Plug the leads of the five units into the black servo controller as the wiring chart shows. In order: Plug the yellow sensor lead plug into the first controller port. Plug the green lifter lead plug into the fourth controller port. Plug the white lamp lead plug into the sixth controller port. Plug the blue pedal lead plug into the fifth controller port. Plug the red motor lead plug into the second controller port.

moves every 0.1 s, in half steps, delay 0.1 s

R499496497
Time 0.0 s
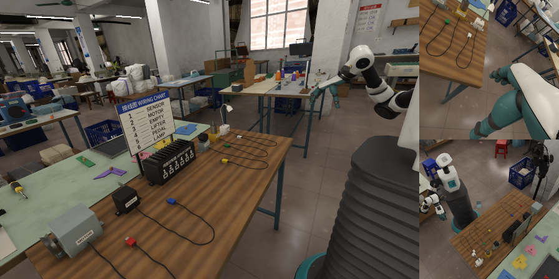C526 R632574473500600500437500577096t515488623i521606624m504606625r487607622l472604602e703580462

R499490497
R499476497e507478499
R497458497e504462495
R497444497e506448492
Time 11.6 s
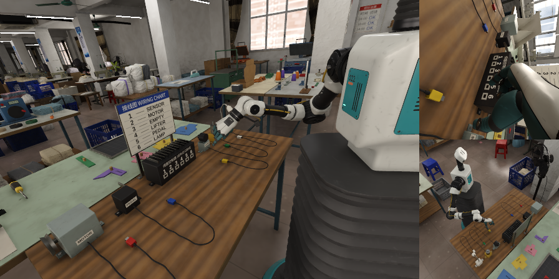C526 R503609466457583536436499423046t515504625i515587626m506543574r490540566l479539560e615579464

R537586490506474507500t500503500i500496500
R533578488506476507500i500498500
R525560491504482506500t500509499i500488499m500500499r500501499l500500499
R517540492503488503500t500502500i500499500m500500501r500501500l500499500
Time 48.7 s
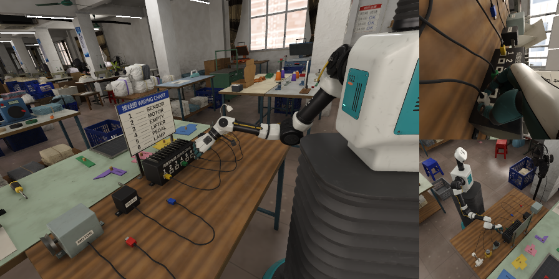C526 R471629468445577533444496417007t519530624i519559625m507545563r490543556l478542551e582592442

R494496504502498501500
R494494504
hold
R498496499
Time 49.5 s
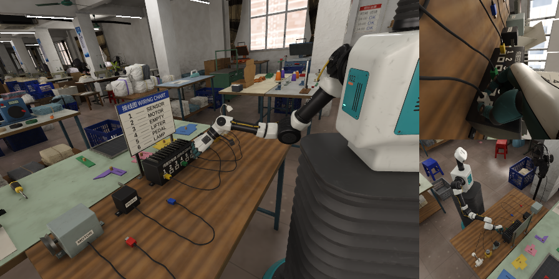C526 R470629469444576533446497416007t519530624i519560625m507545563r490543556l478542551e580591443

R489494511i505468484
R485494515
R481494518
R479494519t500531486
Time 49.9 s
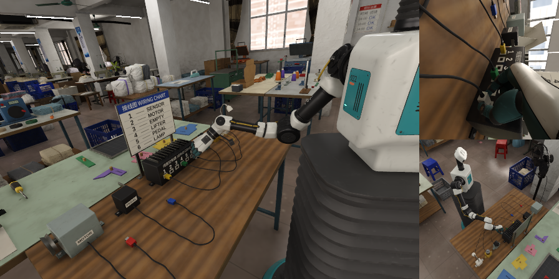C526 R469629469445577532446496416005t520532624i516560625m507545563r490543556l478542551e579590443

hold
hold
hold
R495494507t496526490i505470486
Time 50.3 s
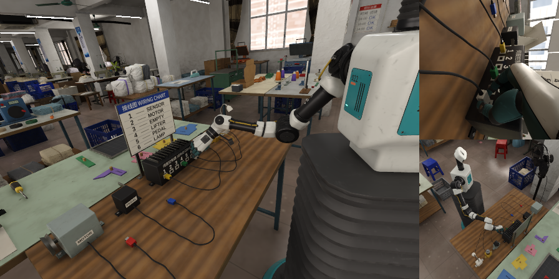C526 R469629470445577532447496416004t522533623i516561626m507545563r490543556l478542551e577589443

R507494499t496523491i505472488
R517496490t496522492i504474489
R529494482t498521492i504475489
R540484471501494498500t499520493i504476490
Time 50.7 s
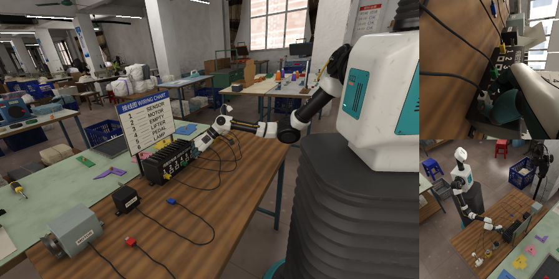C526 R470629470444576533446497416005t519532624i516561626m507545563r490543556l478542551e580591443

R552470470502486494500t500520493
R564470497503484493500t501520493i500477490
R574478529500488494500t504520493
R578490561t507519493
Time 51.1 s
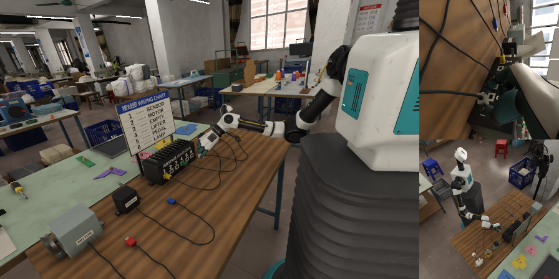C526 R479625466444577530452499412006t515532624i522561626m507545563r490543556l478542551e590592447

R578496578i503479492
R574500586500498500500t501520493i503480492
R574500588i503481493
R574500588
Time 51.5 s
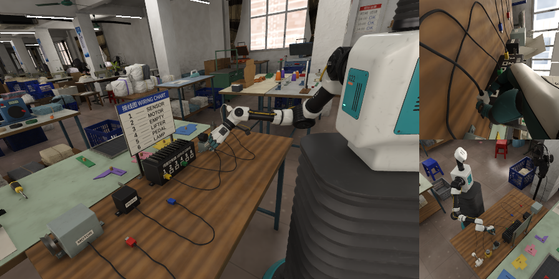C526 R492624478445578528454500411005t523532624i516560625m507545563r490543556l478542551e605581463

R574500588t498519494
R572500587
R572500587
R573500585
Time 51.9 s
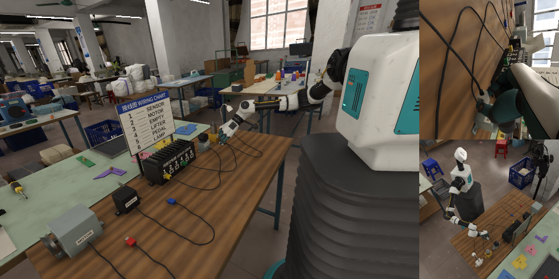C526 R508625498444578528455500411005t523532624i515561626m507545563r490543556l478542551e615565476

R574500586
R574500586
R573502585
R572500582
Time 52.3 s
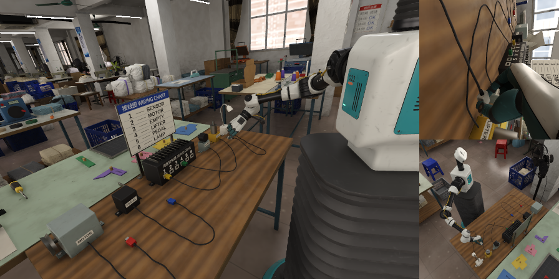C526 R523626515444578528455500411005t523532624i515561626m507545563r490543556l478542551e617553482

R569504579501500498500
R557516565
R540530543
R521536517
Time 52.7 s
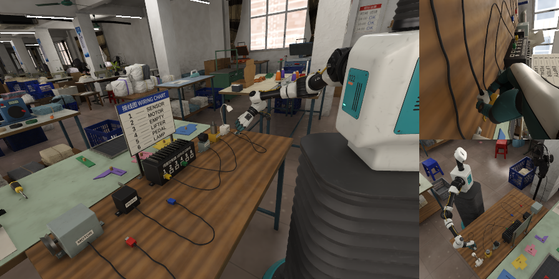C526 R536628532444578528455500411005t523532624i515561626m507545563r490543556l478542551e612554482

R507532503
R502526496
R500522496
R500512494
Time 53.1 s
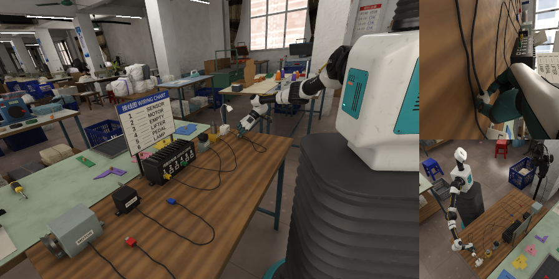C526 R538635535444578528455500411005t523533624i515561626m507545563r490543556l478542551e603560479

Rt495518494i504477492
hold
hold
hold
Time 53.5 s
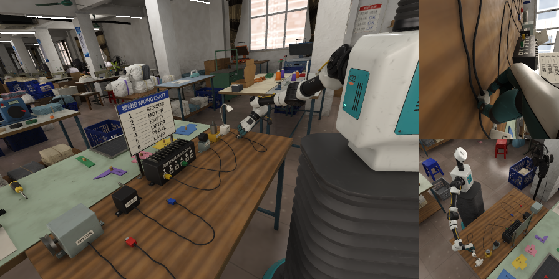C526 R538637535445578528455500411005t520533624i515562626m507545563r490543556l478542551e599561478

hold
Rt498515495i504479492m500500501
Rt496500499i501495497m500501503r500500503l500500502
Rt496484501i500513499m499499509r501497505l501497505
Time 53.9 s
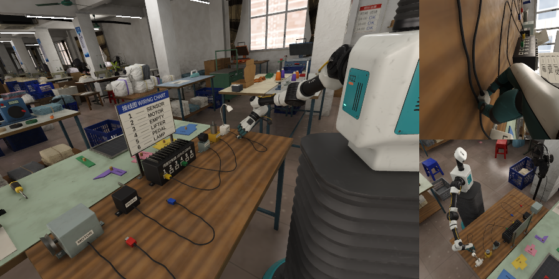C526 R538637535445578528455500411005t519533624i515562627m507544563r490543556l478542551e600561478

Rt496479501i499520499m499500507r500498505l501498504
Rt498478501i500520500m500500503
Rt500490500i500509500m500500502r500500502l500500502
Rt500498500m500499504r500500502
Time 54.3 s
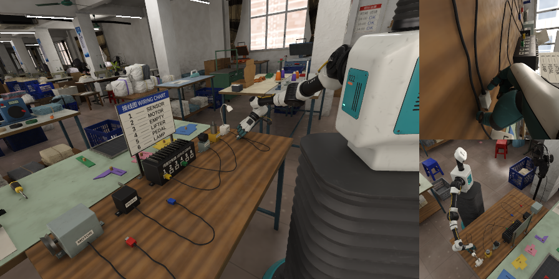C526 R538637535445578528455500411034t515513625i515580626m506544571r490541562l479539556e599561478

Rr500500502l500500502
Rr500500502
Rr500500502l501500502
R503488497500504500500r500500502
R506480496500506500500
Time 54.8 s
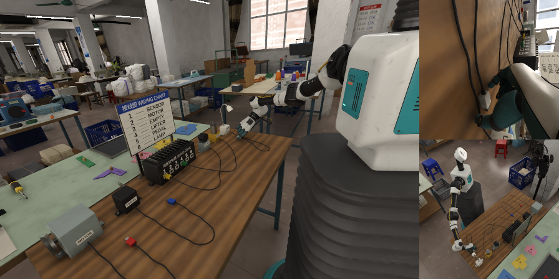C526 R538637535445578528455500411036t515511625i515582626m506543574r490541565l479539559e599561478

R508468491500510500500
R508458486500514500500
R509458484499514502500
R505466487499512502500
